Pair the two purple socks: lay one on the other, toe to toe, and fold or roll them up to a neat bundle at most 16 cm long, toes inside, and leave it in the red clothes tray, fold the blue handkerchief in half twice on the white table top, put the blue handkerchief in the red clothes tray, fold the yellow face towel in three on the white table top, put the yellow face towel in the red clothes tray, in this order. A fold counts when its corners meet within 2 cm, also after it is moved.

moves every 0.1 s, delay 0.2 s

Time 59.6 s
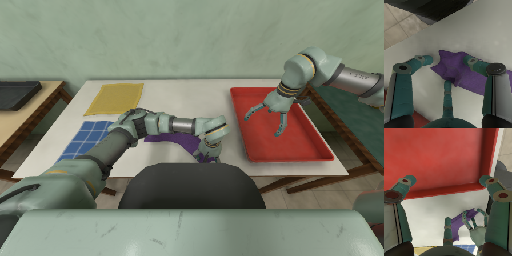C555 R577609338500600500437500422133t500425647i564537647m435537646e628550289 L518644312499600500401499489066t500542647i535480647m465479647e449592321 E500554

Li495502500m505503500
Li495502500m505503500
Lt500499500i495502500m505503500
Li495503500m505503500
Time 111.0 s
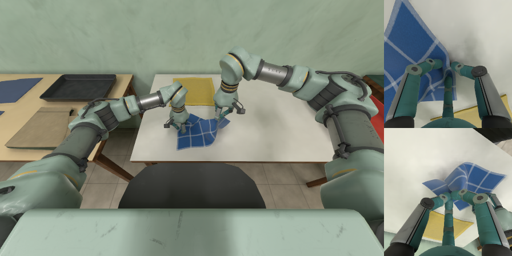C555 R532612347500600500400500510003t500498648i513507642m491508648e596559318 L484645355500600500400500509027t500514647i518491646m475486646e422584322 E500554

Lt500494499i496502500
L502501499t500494499i496502500
L502501499t500495500i496502501
L502501499t500496500i496501500
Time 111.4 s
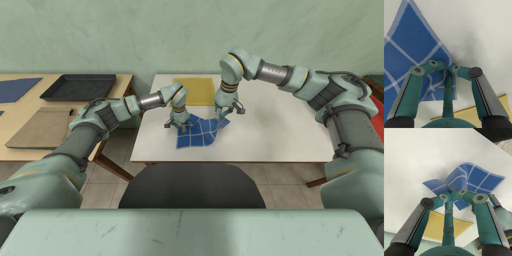C555 R532612347500600500400500510003t500498648i513507642m491508648e596559318 L485645355500600500400500509019t500508646i514493646m475486646e423584322 E500554

Lt500495500i496501500
L501501499t500494500i495501500
Li495502500
L502501498i497501500
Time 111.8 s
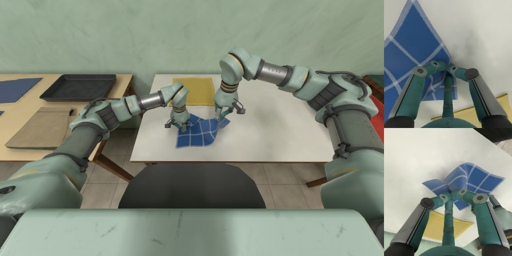C555 R532611347500600500400500510003t500498648i513507642m491508648e596559318 L485645355500600500400500509016t500505647i512494647m475485646e423584322 E500554

Lt500494497i494504497m505503499
Lt500490494i489506494m509505497
Lt500488493i486508492m512507496
hold
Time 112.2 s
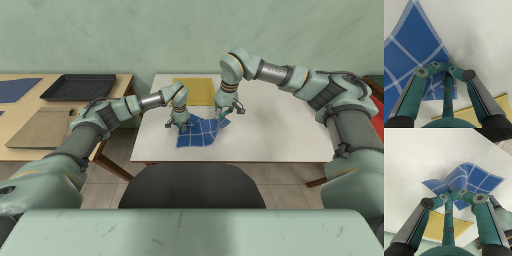C555 R532612347500600500400500510003t500498648i513507642m491508648e596559318 L486644355500600500400500509013t500504648i511493648m476486646e423583322 E500554

L500501499t500489494
hold
Lt500488494
hold
Li487509493
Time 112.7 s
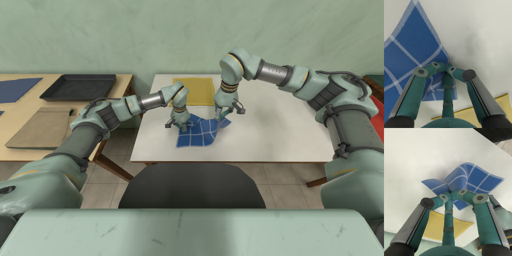C555 R532611347500600500400500510003t500498648i513507642m491508648e596559317 L486645355500600500400500509004t500502648i510492647m487492642e424584322 E500554

hold
R500498499 L500496499
R500497499 L500487499i486510492
R500495499 L497473498
R500493499 L491457498
R499491498 L484446497
R499489498 L478439496
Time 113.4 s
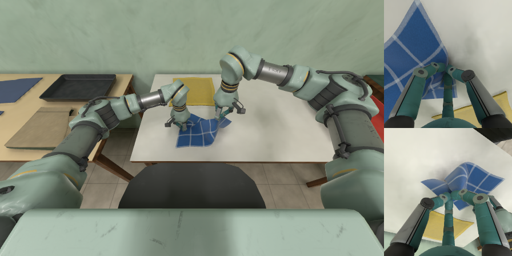C555 R532611347500600500400500510003t500498648i513507642m491508648e596558317 L485640354500600500400500509004t500501647i510492647m487492642e422580322 E500554

R499489499 L474437496
R499488499 L473437496
R500489499 L474442496
R500491499 L479452497
